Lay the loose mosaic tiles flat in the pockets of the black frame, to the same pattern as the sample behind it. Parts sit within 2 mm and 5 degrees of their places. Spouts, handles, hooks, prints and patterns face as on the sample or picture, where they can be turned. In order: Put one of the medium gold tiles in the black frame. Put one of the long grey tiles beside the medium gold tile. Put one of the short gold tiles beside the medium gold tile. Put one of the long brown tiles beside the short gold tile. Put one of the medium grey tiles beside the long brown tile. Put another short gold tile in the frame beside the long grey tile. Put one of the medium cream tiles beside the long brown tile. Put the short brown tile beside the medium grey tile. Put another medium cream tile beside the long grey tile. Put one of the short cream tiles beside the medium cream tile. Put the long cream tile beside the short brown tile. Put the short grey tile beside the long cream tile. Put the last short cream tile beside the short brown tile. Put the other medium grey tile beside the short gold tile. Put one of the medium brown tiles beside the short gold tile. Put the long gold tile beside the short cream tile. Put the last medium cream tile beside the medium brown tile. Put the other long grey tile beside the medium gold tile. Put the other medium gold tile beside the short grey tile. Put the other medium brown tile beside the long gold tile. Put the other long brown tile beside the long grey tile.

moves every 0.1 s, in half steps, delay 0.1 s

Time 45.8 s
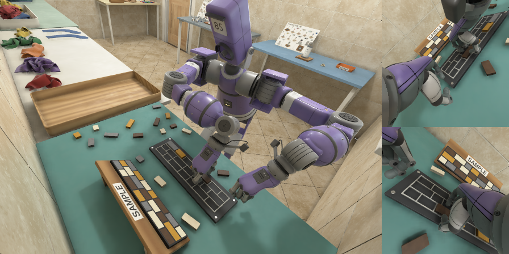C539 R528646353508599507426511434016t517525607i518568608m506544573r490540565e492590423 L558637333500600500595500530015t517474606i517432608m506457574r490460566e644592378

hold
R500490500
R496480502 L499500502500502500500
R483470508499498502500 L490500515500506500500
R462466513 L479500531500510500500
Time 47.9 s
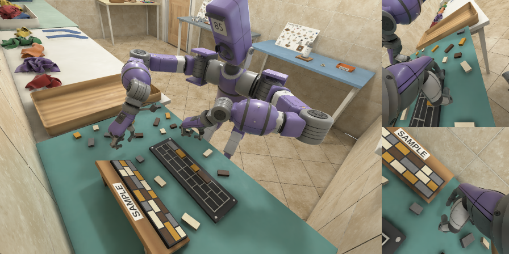C539 R446637380502600503439503421016t517525607i518568608m506543574r490541566e445589473 L512637400500600500591500459015t517474606i517432608m506457574r490460566e604585366

R390500537498494503500 L438500588502528501500e401498510
R393500536498494503500 L439500589502528501500e401494518
R409500530499494502500 L440500588500526500500
R425500524499494502500 L438500591500526500500
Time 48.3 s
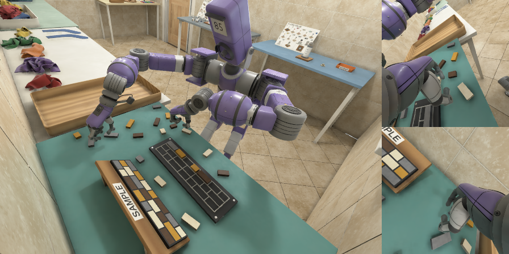C539 R423637388500600501444501417016t517525607i518568608m506543574r490541566e443591483 L499637418500600500581500441015t517474606i517432608m506457574r490460566e583584369

R451498515 L439500589502528501500
R472500510 L440500588501528503500e405510547
R488500504 L439500589501528503500e408510554
R496500502 L438502588499528502500e410514562
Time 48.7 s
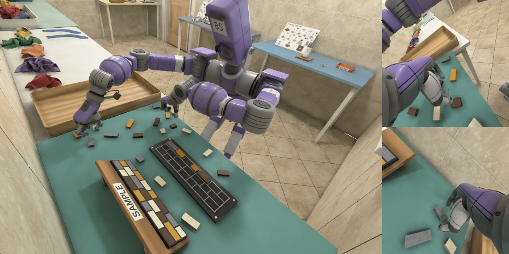C539 R411637392500600501446500416016t517525607i518568608m506543574r490541566e443592485 L486637437501600500567500426015t517474606i517432608m506457574r490460566e562586377

L442508586500526500500e416522566
L442512586502526501500e422524573
R500500500 L448522576502522501500e433526570
L460526560499518502500e448522562
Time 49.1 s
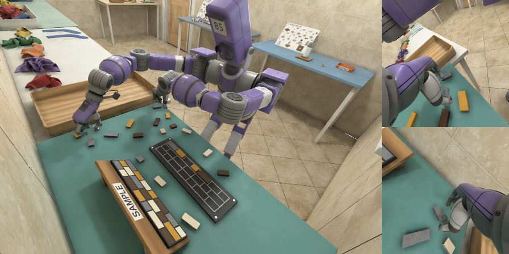C539 R411637392500600501446500416016t517525607i518568608m506543574r490541566e443593485 L474638456501600500551500414015t517474606i517432608m506457574r490460566e543590391

L474522538499512502500
L485514522500506500500
L492508509502502501500
L496502502
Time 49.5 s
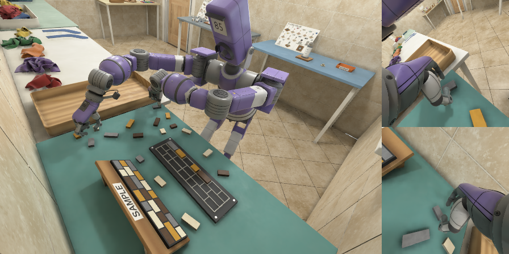C539 R411637392500600500446500416016t517525607i518568608m506543574r490541566e443592485 L467643466501600500542500409015t517474606i517432608m506457574r490460566e535594401

hold
hold
hold
L500510500
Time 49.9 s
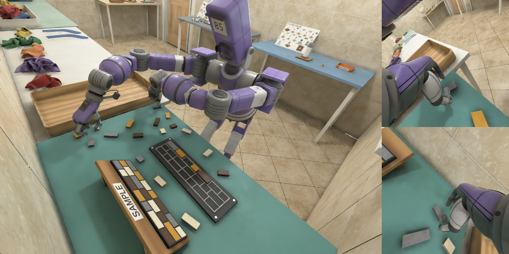C539 R411637392500600500446500416016t517525607i518568608m506543574r490541566e443593485 L467643466500600500542500409015t517474606i517432608m506457574r490460566e535594401

L498520499
L498524499
L498522499
L500516500
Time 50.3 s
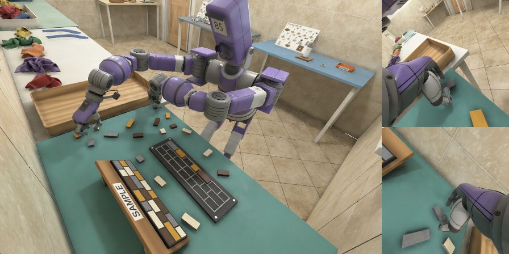C539 R411637392500600501446500416016t517525607i518568608m506543574r490541566e443593485 L466647466500600500542500409015t517474606i517432608m506457574r490460566e535596401

L500512500
hold
L500502500
Lt500497500i500503500
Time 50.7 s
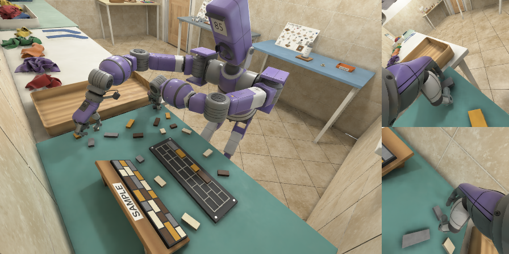C539 R411637392500600500446500416016t517525607i518568608m506543574r490541566e443593485 L466649466500600500542500409015t517474606i517432608m506457574r490460566e535598402

Lt500495500i501505500
hold
Li501505500
Li500505500
Lt500502500i500501500
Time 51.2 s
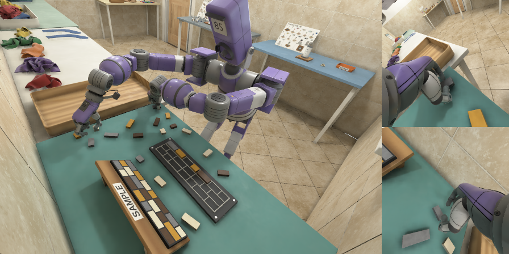C539 R411637392500600500446500416016t517525607i518568608m506543574r490541566e443593485 L466649466500600500542500409008t517470606i518437608m506457574r490460566e535598402

L500502500t500499498i500502498m500500499r500500499
Lt501497498i501503498m500500497r500500497
Lt500498499
Lt500496499i501505498m500500497r500500497
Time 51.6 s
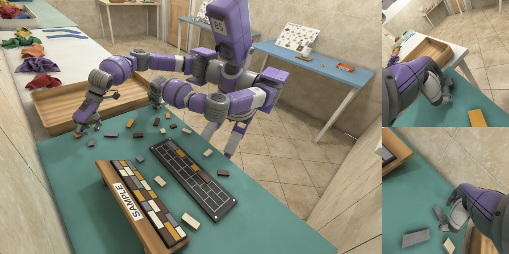C539 R411637392500600500446500416016t517525607i518568608m506543574r490541566e443593485 L466649466500600500542500409008t518471606i518438607m506457573r490460564e535598402

Li501506498m500500497r500500497
Lt500495498i501507497m500500497
Lm500500497r500499497
R497500501 L500500500
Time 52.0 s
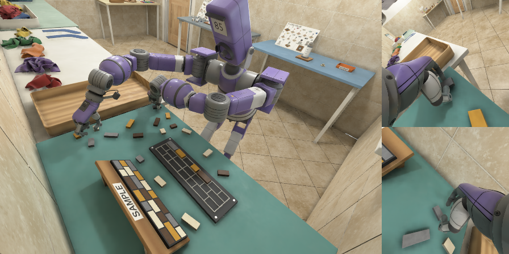C539 R411637392500600500446500416016t517525607i518568608m506543574r490541566e443593485 L466649466500600500542500409008t518470606i518437608m506456569r490460561e535598402

R485500504498502499500 L500492500m500500497r500499497
R470500509498506499500 L501482498
R448506513500512500500 L507470486498494499500t500494497m500500497r500499498
R433512517500516500500 L517464471498486499500e524462468
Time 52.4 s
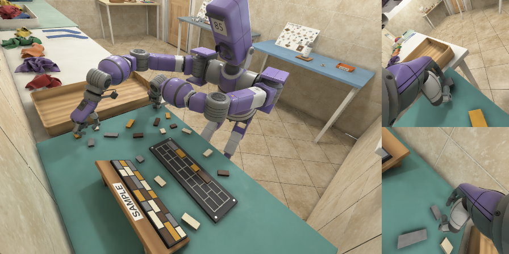C539 R407637393500600500444500417016t517525607i518568608m506543574r490541566e443593485 L467647466500600500542500409008t518470607i518438608m506456565r490458557e535597401

R434520516500516500500 L529458447498478499500
R443524512499514502500 L541456429498470499500m500499499r500499499
R462522510499510502500 L546468418498464499500
R476516508499506502500 L550482413498462499500e577458433
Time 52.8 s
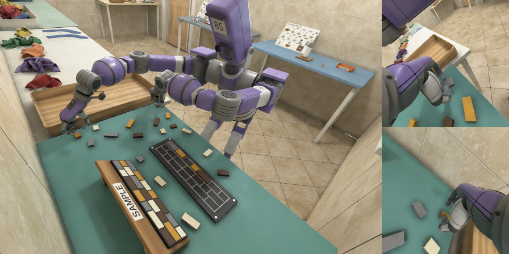C539 R394641396501600500435500424016t517525607i518568608m506543574r490541566e443594482 L472639456501600499555499417008t518470607i518438608m506456563r490457556e543589392

L551494411499462497500e580460443
R497502501500502500500 L551498411499462497500e584468448
L551498411499460497500
L551500414499460497500
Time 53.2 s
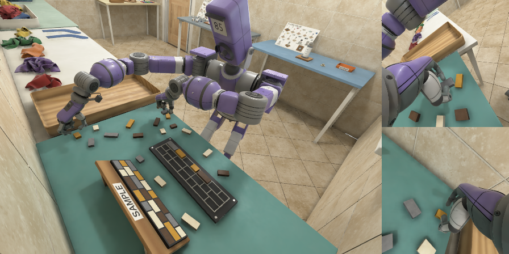C539 R391643397500600499433500426016t517525607i518568608m506543574r490541566e443596481 L483636437502600499576498436008t518470607i518438608m506455563r490457555e560581379

L548500414498462496500
L548500414498462496500e579476476
L550500413498462499500
L550500413498462499500
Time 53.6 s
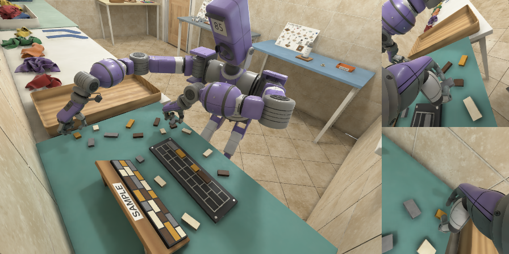C539 R391643397500600499433500426016t517525607i518568608m506543574r490541566e443596481 L494636418504600499592496460008t518470607i518438608m506455563r490457555e578576372

R500502500 L551502411498462496500
L551500411499462494500e572490493
L551500411499462497500
L550498413499462497500
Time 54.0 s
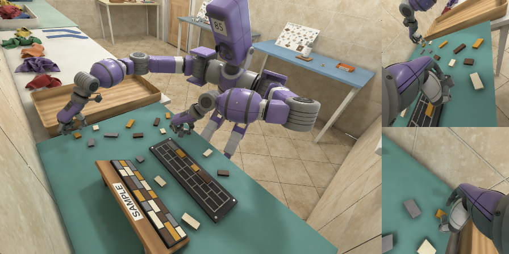C539 R391643397500600499433500426016t517525607i518568608m506543574r490541566e443596481 L505637399506600499599494488008t518470607i518438608m506455563r490457555e595575369

L551498411499460497500
L551500411499460497500e563500504
L548500414499462497500
L551498411499462497500
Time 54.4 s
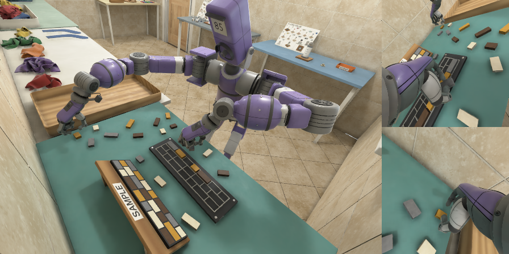C539 R391643397500600499433500426016t517525607i518568608m506543574r490541566e443596481 L516636381507600502598493516008t518470607i518438608m506455563r490457555e609576369

L550500413499462497500
L551500411499462497500e540504508
L550500413499462497500e533502508
L548502414499462497500e529502507
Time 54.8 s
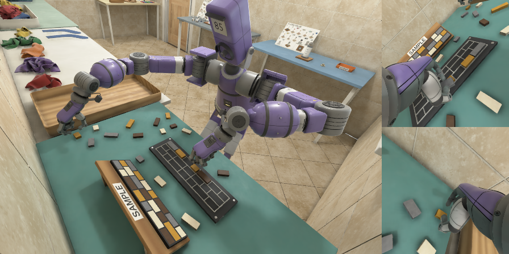C539 R391643397500600499433500426016t517525607i518568608m506543574r490541566e443596481 L526636362508600504590491543008t518470607i518438608m506455563r490457555e620577370

L541512426501468498500
L533522440501474498500
L524522461499482497500
L514514476498490499500
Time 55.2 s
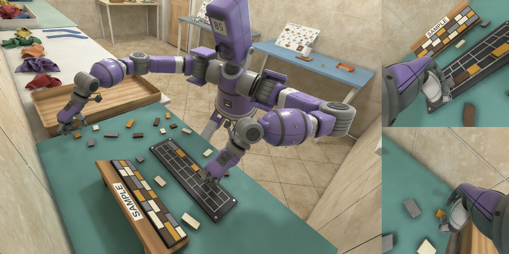C539 R391643397500600499433500426016t517525607i518568608m506543574r490541566e443596481 L536639346508599507577490563008t518470607i518438608m506455563r490457555e625579371

hold
L502502497500498500500
hold
hold
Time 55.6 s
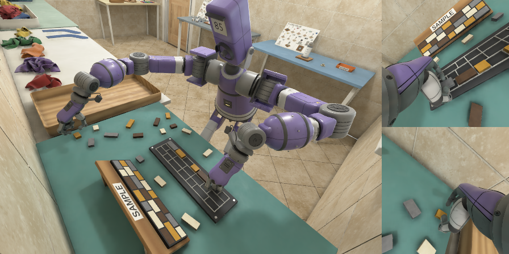C539 R391643397500600499433500426016t517525607i518568608m506543574r490541566e443596481 L537641343508599507573489567008t518470607i518438608m506455563r490457555e625580371

hold
R500510500 L500506500
R499520502 L500514500
R499526502502502501500 L500518500
R500522500 L500516500
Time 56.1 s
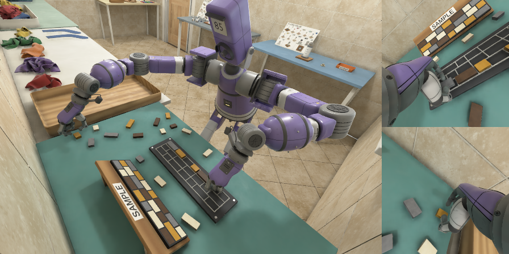C539 R391645397500600499433500426016t517525607i518568608m506543574r490541566e443596481 L538642343508599507573489567008t518470607i518438608m506455563r490457555e625581371

R500516500 L500514500
R500512500 L500510500
R500508500 L497504501
Rt501503500i500497500 L496502502
